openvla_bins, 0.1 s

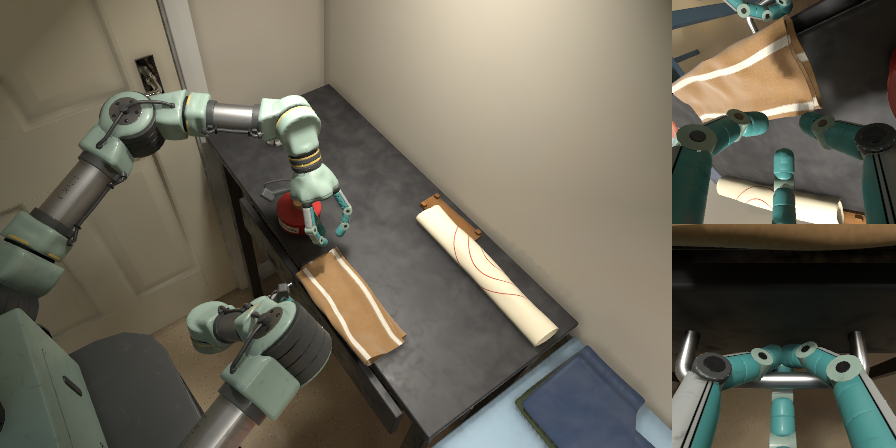R -78 199 1083, 62 5 78, 21 95 -23, 0, tips 0 -8 145, 5 1 145, -5 1 145. L -17 19 1001, 24 85 48, -57 -28 77, 30, tips 0 23 147, 19 -11 147, -20 -11 147. Base. Camera 1732, 2 -60 -80

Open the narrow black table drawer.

128 128 128 128 128 128 53 128 128 128 128 128 128 128 128 128 128 128 128 128 128 128 53 128 128 128 128 128 128 128 128 128 125 127 128
